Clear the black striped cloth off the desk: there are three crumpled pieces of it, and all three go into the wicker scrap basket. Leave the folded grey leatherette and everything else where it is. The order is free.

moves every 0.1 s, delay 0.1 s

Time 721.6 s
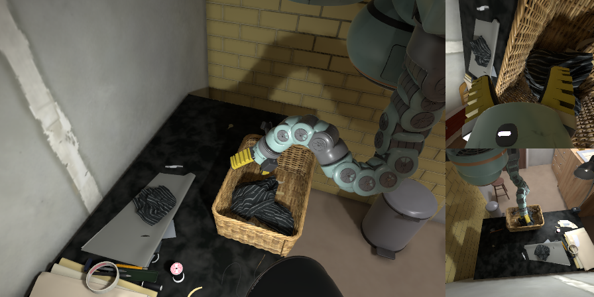C544 R520662398451586510585545527076e573636371

R471471493509483503500
R471474492509483503500
R471476492509483503500
R472479492510484504500
R470479493510484505500e481489502
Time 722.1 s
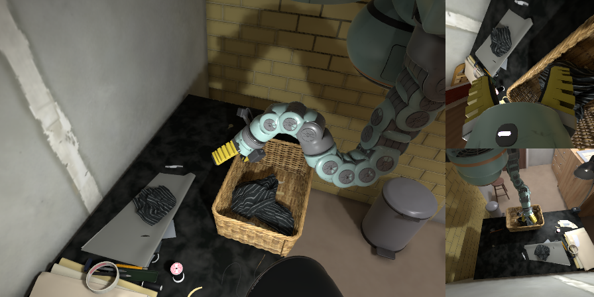C544 R505649395444582508570543557076e562631375

R470482492511484504500
R469483491511484504500
R469485492511484504500
R466486492510484504500
R462486493511484504500
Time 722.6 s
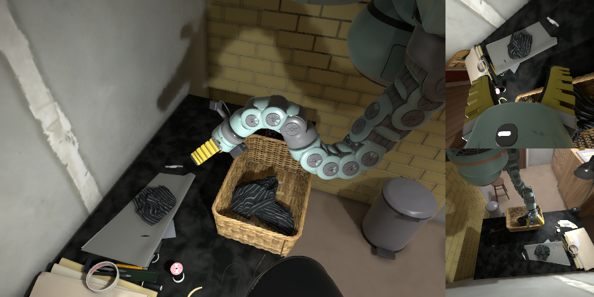C544 R489641391437577506548533581076e552625377

R456487493511484503500
R452487495511485502500
R453488497510487502500
R457490498509489502500
R463493499507491501500
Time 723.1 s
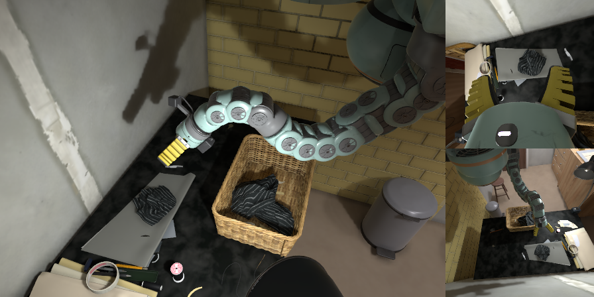C544 R466636389434575504526518595076e537615383

R470495499505493501500
R475496499504494501500
R478497499504495501500
R477497499504495501500
R480497499503496501500
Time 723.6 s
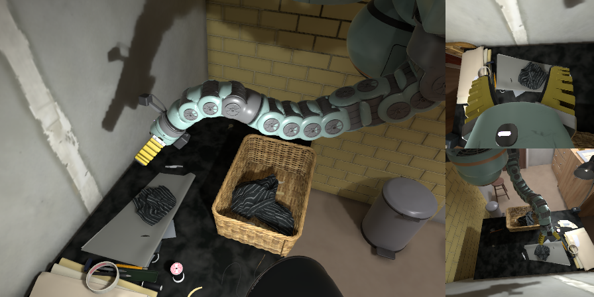C544 R452635389434575503516509598076e527603386

R489498500
R497499500
hold
hold
hold
hold
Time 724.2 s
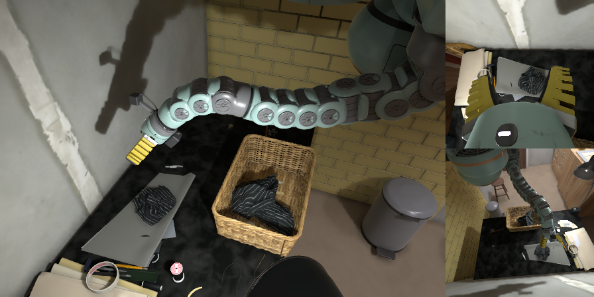C544 R449634389433574503514508599076e525599387

R500501499
R500504500e500504500
R500509500e500509501
R500516500e500515501
R500520500e500521500
R500525500e501525500
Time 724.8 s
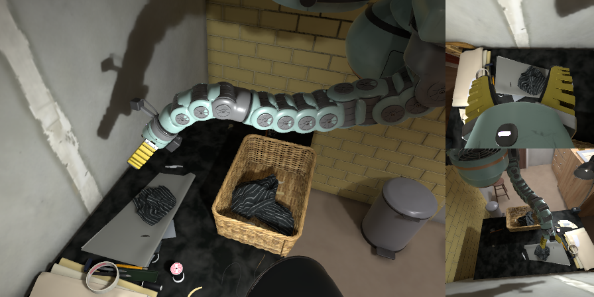C544 R449640389433574503514508599076e525605387

R500529500e501528500
R500531500e501528500
R500528499e501527500
R500525500e501525500
R500524501e501525500
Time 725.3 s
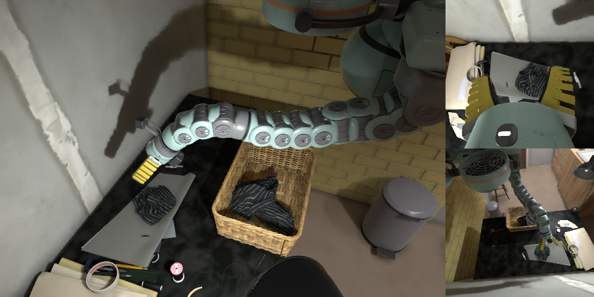C544 R449654389433574503514508599076e525618387

R500524500e500525500
R500524500e501525500
R500524500e500524500
R500525500e501525500
R500524499e501524500
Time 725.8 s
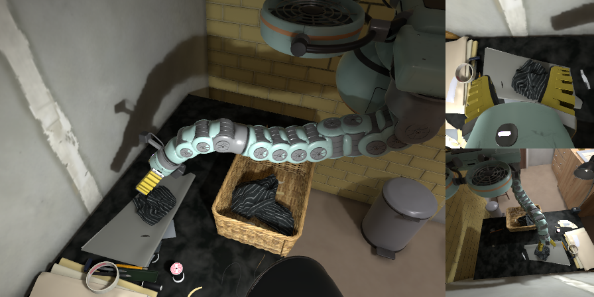C544 R449666389433574503514508599076e525631387

R500524500e500524500
R500524501e500524500
R500523500e501524500
R500522500e501523500
R500521500e500523500
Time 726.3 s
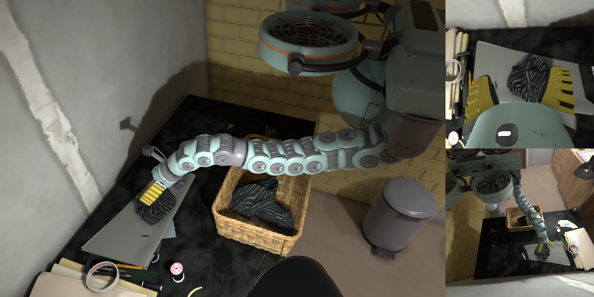C544 R449678389433574503514508599076e525643387

R500519500e500522500
R500514500e500517500
R500508500
hold
hold
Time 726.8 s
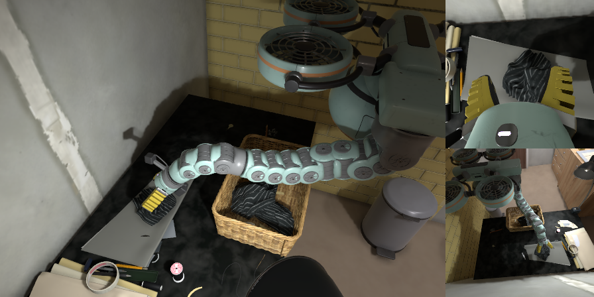C544 R449684389433574503514508599076e525649387

hold
hold
hold
R499511501
R498522503
R499529505501500500500
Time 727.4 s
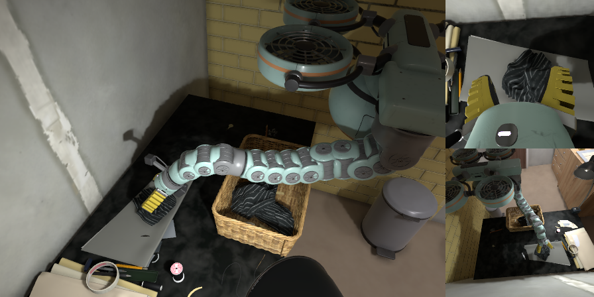C544 R449688389433574503514508599076e525650387

R498526505
R499517503
R499506501500501500500e499498501
Re500497501
hold
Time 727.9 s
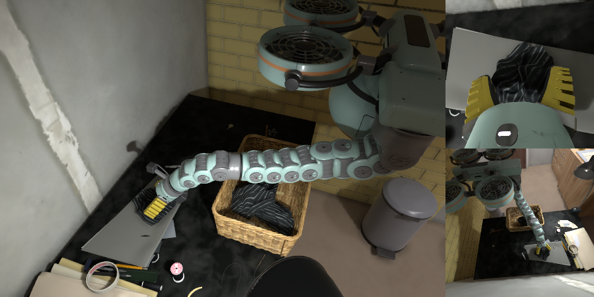C544 R449695391433574504515507599076e524651388

hold
hold
R500501500
R500504500
R501506500
R501506500499500500497
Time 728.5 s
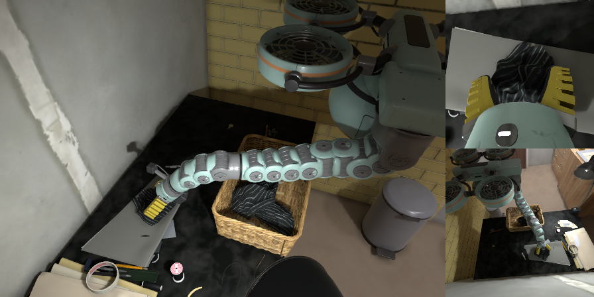C544 R448696391433574504515508599076e524652388

R501507500499500500508e500498503
R500507501e499496502
R500507501e498495501
R500506500500500500510e498495500
R501506500500500500497e499497501
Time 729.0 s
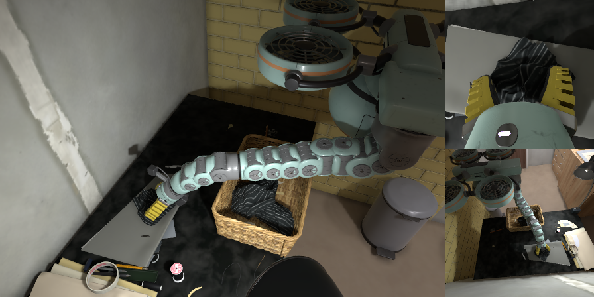C544 R449699391433574504515508599080e524650389

R501503500
R501502501500500500490
R501500500
hold
hold
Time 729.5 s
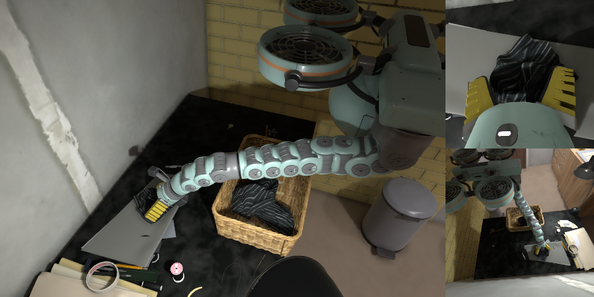C544 R449699391433574504515508599075e524650389

R501503499
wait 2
R501502500499500500490
R501502500499500500490
R501501500499500500490
hold
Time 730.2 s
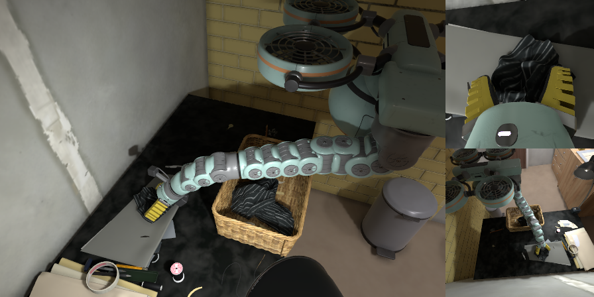C544 R449699391433574504515508599074e524650389

R501502498499499500490
R501503498499499500490
R501503498499500499490
R502503498499500499490
R502504497499500500490
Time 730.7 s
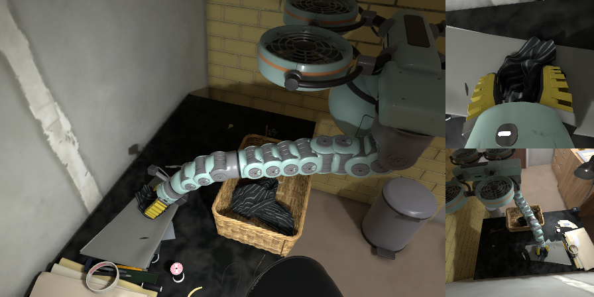C544 R448699391433574505515507599058e523648389

R502504498499500500490
R502504497499500499490
R502504497498499499490
R502504497
R502504498499500500500
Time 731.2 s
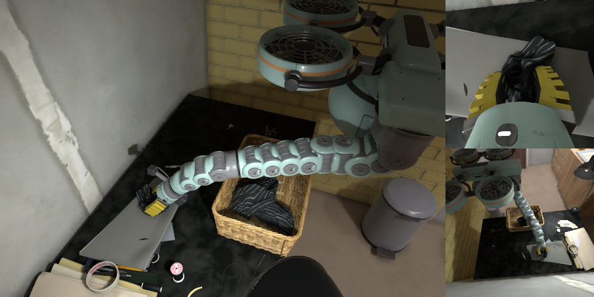C544 R448699391433574504514508599043e523648390

R502503497499500500490
R502501497499500499490
R502500499499500499490e499491500
R502500498499500500490e500491501
R501500500499500500490
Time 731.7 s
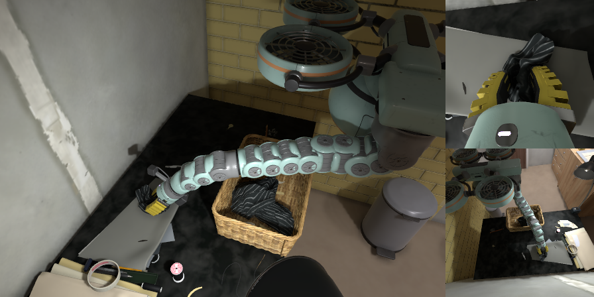C544 R449698391433574504515508599035e523646390

R501501500500500500490
hold
R501501499500500500490
R501501500500500499490
R501501500500500499490
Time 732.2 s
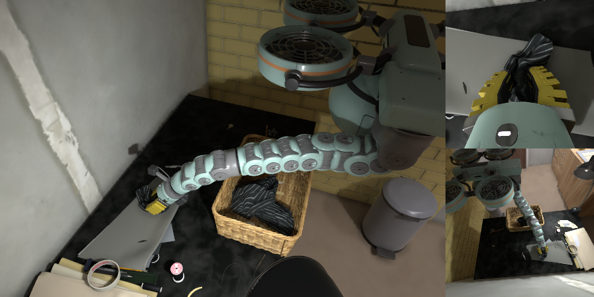C544 R449698391433574504515508599022e523646390

R500501500500500500490
R500501500500500500491
R501501500500500500493
R501501499500500500494
R501501499500500500495
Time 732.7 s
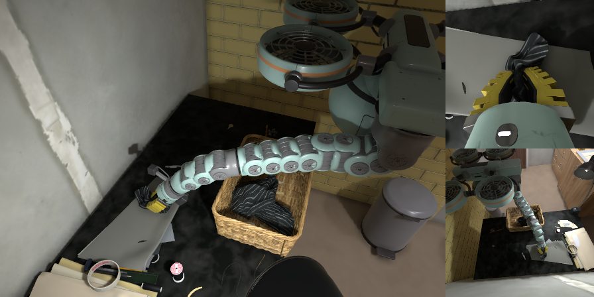C544 R449698391433574504515508599009e523646390

hold
hold
hold
R500499500
R500494500500500500490e500493499
R501487500e500486500
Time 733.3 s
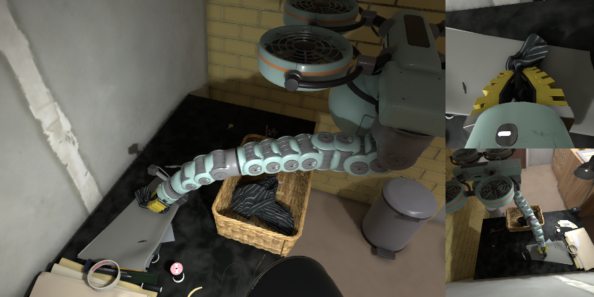C544 R449698391433574504515508599005e523645390

R500480500e500479500
R500475500e499475501
R500471500e499470501
R500470501e499470501
R499473499e499473500
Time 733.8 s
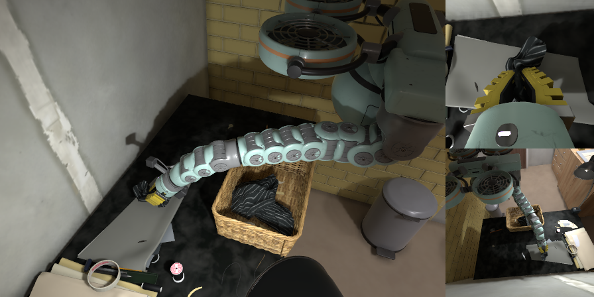C544 R449686391433574504515508599002e523632390

R499479499e499479499
R500481500e500481500
R500479500e500480500
R500476500e500477500
R499476499e499477499
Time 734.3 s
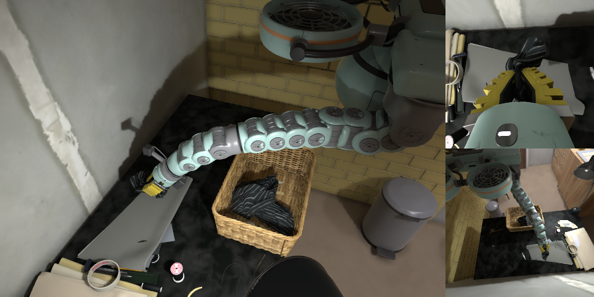C544 R449675391433574504515508599002e523621390

R500477500e500477500
R500476500e500476500
R500476501e499476501
R500477500e500477500
R500478499e499478500
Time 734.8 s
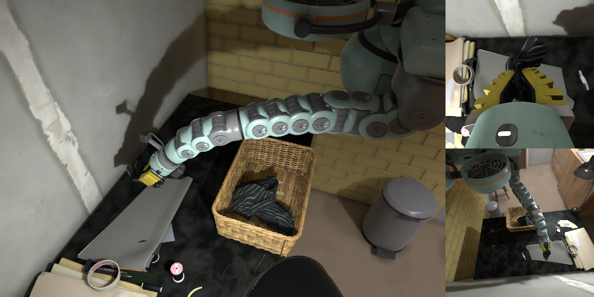C544 R449663391433574504515508599002e523609390

R500479500e500479500
R500480500e500480500
R500479500e500479500
R500480500e500480500
R500483500e500483500
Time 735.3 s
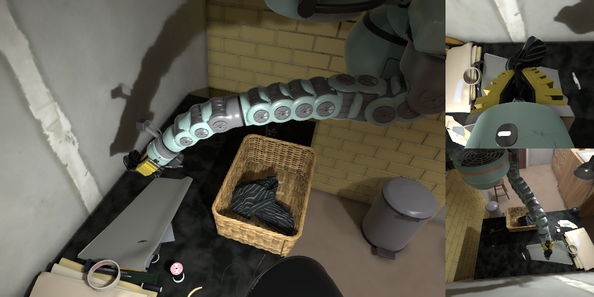C544 R449652391433574504515508599002e523599390

R500488500e500489499
R500494500
hold
hold
hold
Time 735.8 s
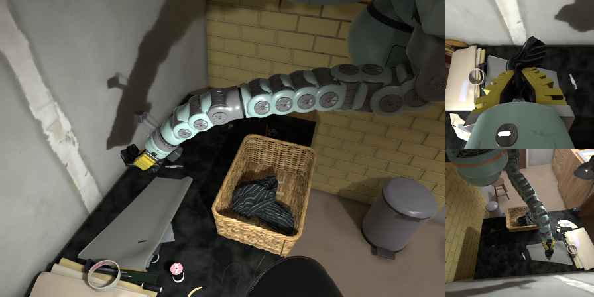C544 R449648391433574504515508599002e523596390

hold
hold
hold
Re502507500
R500499500e503511500
Re504514499
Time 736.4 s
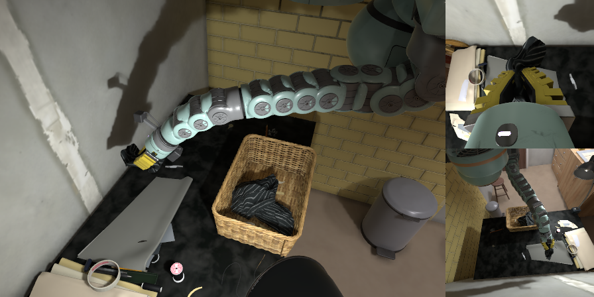C544 R449648391433574504515508599002e524598390

Re503513498
Re502511497
Re501509496
Re501507496
Re501506496
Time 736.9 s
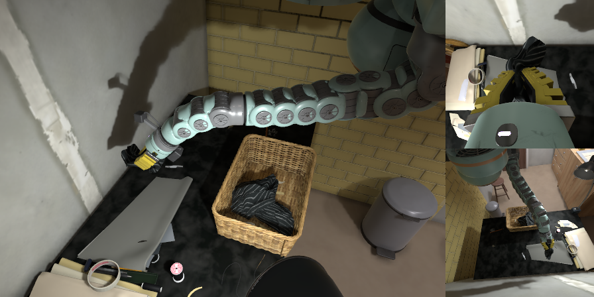C544 R449648391433574504515508599002e525603389

hold
Re500504496
R500500499
R502500499
R507499502499501500500
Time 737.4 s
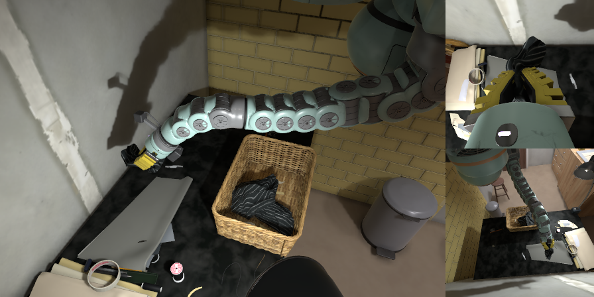C544 R449648391433574504515508599002e525605387

R513498505498502500500
R516497507498503501500
R516499506499503500500
R515499505499503500500
R515497505498503500500
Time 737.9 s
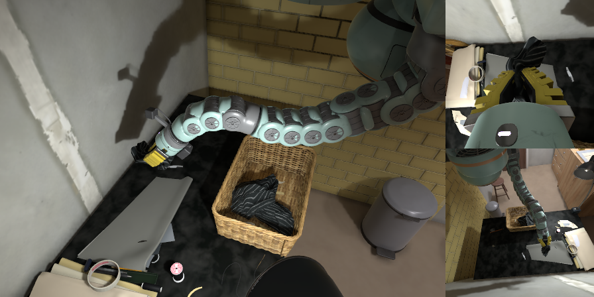C544 R456647393433574505519511598002e532615387

R521498507497505500500
R529497511497506501500e522517496
R536499512496508501500e527519492
R541497515495509501500e529518492
R544499516494511501500e529519498
